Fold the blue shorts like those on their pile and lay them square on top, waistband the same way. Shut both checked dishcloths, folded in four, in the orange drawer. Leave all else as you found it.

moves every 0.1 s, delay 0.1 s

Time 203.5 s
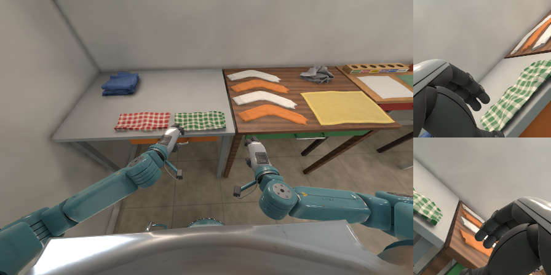C555 R537618317502585553503447585042t515518624i521575625m504575625e608590259 L470618331510587549482550415041t515481624i522425625m504425625e397599251 E497554

R500515500e495529475 L501515500e514529484
R500522500e493537471 L500523500e517536481
R500527500500500500500e491538470 L500527500500500500500e518537480
R500526500e491535474 L500526500e516534483
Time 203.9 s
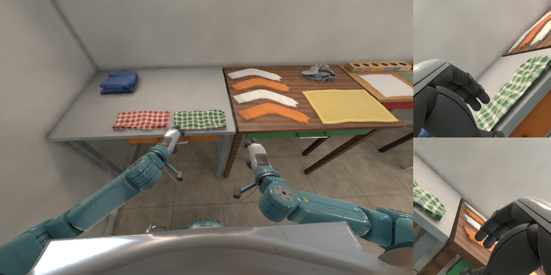C555 R537619315502585553503447585042t515518624i521575625m504575625e605597246 L470619329511587549482550415041t515481624i522425625m504425625e403606241 E497554

R500523500500500500500e491532478 L500523500e514531487
R500522500e491530480 L500522500e513529490
R500521500e490529480 L500521500e512528491
R500520500e489529479 L500520500e513528491
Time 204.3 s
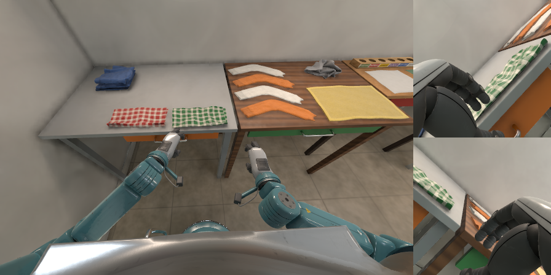C555 R537620312502585552503448585042t515518624i521575625m504575625e602601234 L470620326511587549482550415041t515481624i522425625m504425625e409610233 E497554

R500519500e485529475 L500519500e515528490
R500515500e482529472 L500515500e517528490
R500508499501500500500e479522472 L500507500e517521491
Re484511479 Le512510493
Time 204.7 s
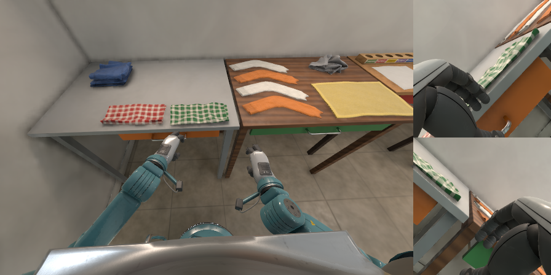C555 R537618308502585552503448585042t515518624i521575625m504575625e595603219 L470618322511587549482550415041t515481624i522425625m504425625e415612225 E497554

hold
hold
hold
hold
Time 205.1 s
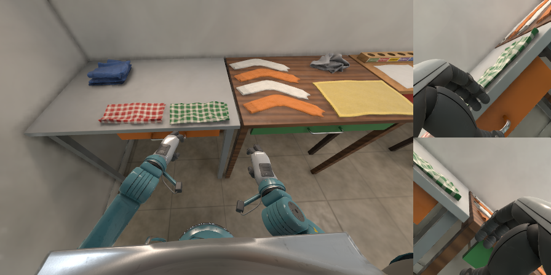C555 R537617307502585553503447585042t515518624i521575625m504575625e593603216 L470617322511587549482550415041t515481624i522425625m504425625e417611224 E497554

Le491498505
Le479493514
Le471490521
Le470487524
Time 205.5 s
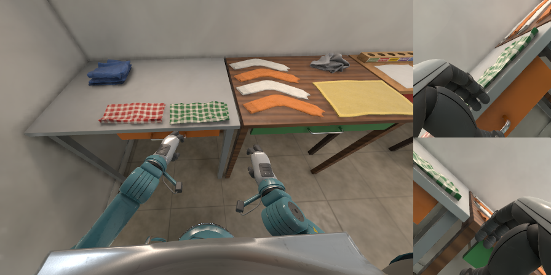C555 R537617307502585553503447585042t515518624i521575625m504575625e593603216 L470617322510587549482550415041t515481624i522425625m504425625e410609229 E497554

Lt500499500i500501500m500501500e472486525
L497503501503499500500t500498500e481490512
L494508501506498499500t500489499i499507499m500503499e492497494
L492512501509497498500t500498500i500502500m500503500e499501481
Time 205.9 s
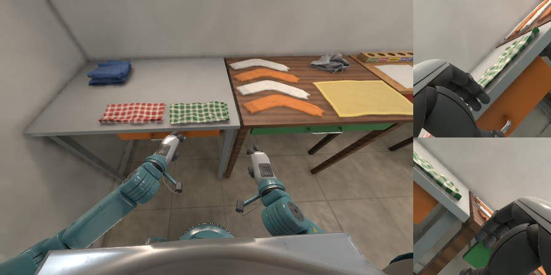C555 R537617307502585553503447585042t515518624i521575625m504575625e593603216 L469618322510585552483553417039t516480624i522426625m504426625e402605234 E497554

L490515502511496498500t500492499i499506499m500503500
L489516503513496499500t500503501i500498501m500501501
L488517504515495498500
L487518505516495498500
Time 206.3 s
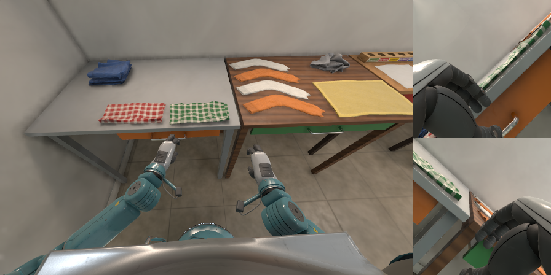C555 R537617307502585553503447585042t515518624i521575625m504575625e593603216 L465623324509575566489566426031t515475624i521430625m504428625e405607222 E497554

L487519506516495498500i500499500e524507478
L486519508515494499500
L486519511515494499500
L487516513515495499500
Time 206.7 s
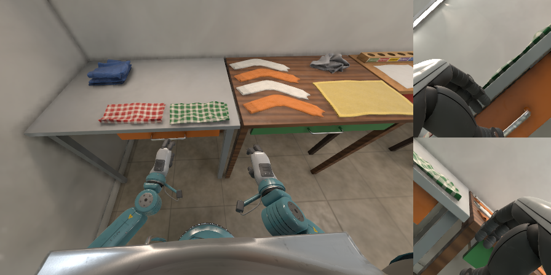C555 R537617307502585553503447585042t515518624i521575625m504575625e593603216 L459631328504558581496581442035t515478625i521428626m504428626e412610218 E497554

L488513514514496499500
L489511515513496500500
L490511515512496500500
L490510514510496500500
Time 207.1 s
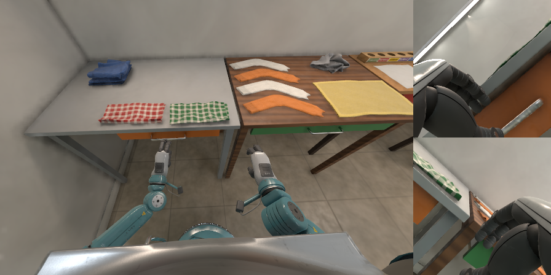C555 R537617307502585553503447585042t515518624i521575625m504575625e593603216 L454636334499540591500591460035t515478625i521428626m504428626e414610229 E497554

L491508512508496500500
L495505508505498500500
L498502503
hold
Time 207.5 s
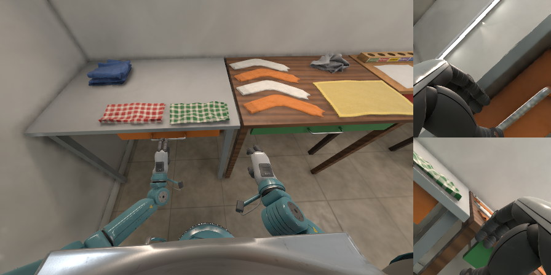C555 R537617307502585553503447585042t515518624i521575625m504575625e593603216 L451639338496531595501595469035t515478625i521428626m504428626e416611235 E497554

hold
L500502501502499500500t500498500i500502500m500502500
L500504502504499500500t500496499
L500505504505500500500t501487497i500508498m500505498
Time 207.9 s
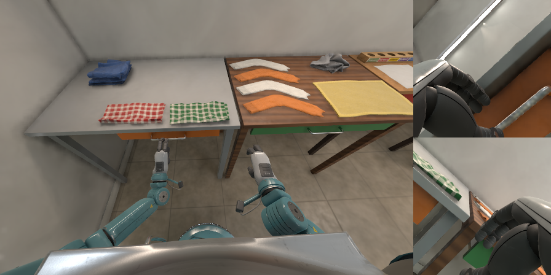C555 R537617307502585553503447585042t515518624i521575625m504575625e593603216 L450639339495530595501595470034t515478625i521428626m504428626e417611235 E497554

L499505505506500500500t500498500i500502500m500501500
L500506506506500500500t500491498i500507499m500504499
L500506507507500500500t499505501i500499501m500500501
L500505510506500500500
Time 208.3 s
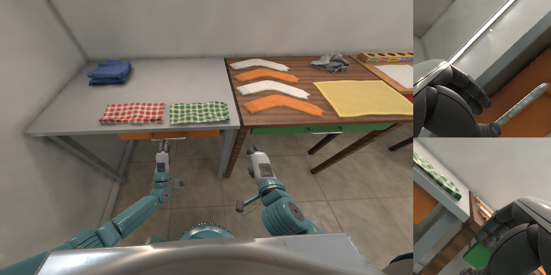C555 R537617307502585553503447585042t515518624i521575625m504575625e593603216 L450641341495520598501598480021t516469623i521435625m504432625e423611243 E497554

L500504512505500501500
L499503512503500501500
L499502512502500500500
L499502512
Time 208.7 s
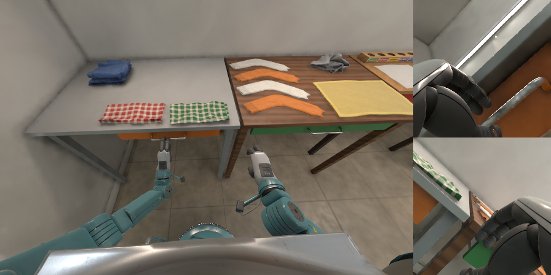C555 R537617307502585553503447585042t515518624i521575625m504575625e593603216 L450642346495514599500599486027t515474624i521433625m504432625e429610252 E497554

L500502510501500500500
L500501506
hold
hold
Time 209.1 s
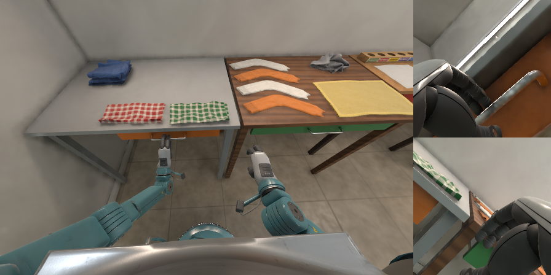C555 R537617307502585553503447585042t515518624i521575625m504575625e593603216 L450643349496512599500599488027t515474624i521433625m504432625e433609256 E497554

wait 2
Lt500498500i500503500m500503500
Lt500496500i500505500m500505500
Li500505500m500505500
Lt500496501i500506500m500506500
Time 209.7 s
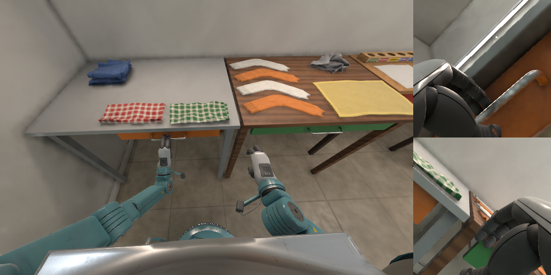C555 R537617307502585553503447585042t515518624i521575625m504575625e593603216 L450643349495512599500599488020t515471624i521437626m504436626e433609256 E497554

Lt500497501i500505500m500505500
Lt500496500i500506500m500506500
Lt500494500i500501500m500501500
Lt500494499
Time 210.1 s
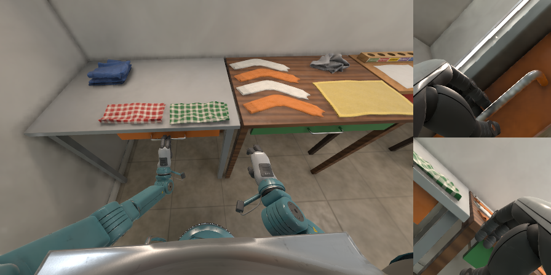C555 R537617307502585553503447585042t515518624i521575625m504575625e593603216 L450643349495512599501599488013t515468625i521440626m504440626e433609256 E497554

Lt500495500
Lt500495500
Lt500496500
Lt500495500m500501499
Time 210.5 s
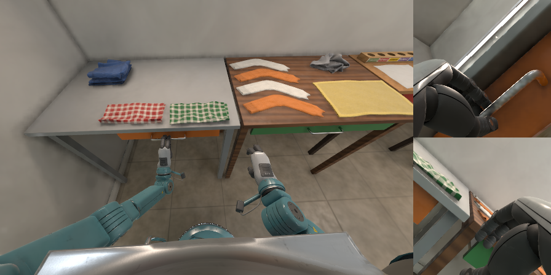C555 R537617307502585553503447585042t515518624i521575625m504575625e593603216 L450643349495512599500599488007t515462625i521439626m504439626e433609256 E497554

Lt500494498i500507498m500504498
Lt502480491i499516494m500509496
Lt504468483i499524489m501513494
Lt505465480i498525488m501514494
hold
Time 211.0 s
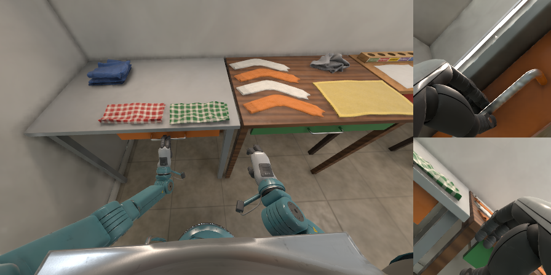C555 R537617307502585553503447585042t515518624i521575625m504575625e593603216 L450643350495513599500599487000t515458623i518443625m504442625e433608257 E497554

hold
Lt504468482
Lm500510495
hold
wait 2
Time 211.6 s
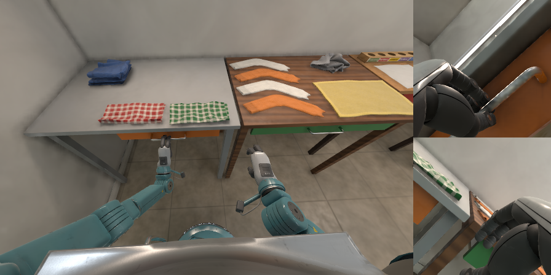C555 R537617307502585553503447585042t515518624i521575625m504575625e593603216 L450643350495513599501599487000t516457623i522444625m504445625e433608257 E497554

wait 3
L502499491
L502499487
L502499481
L502499477
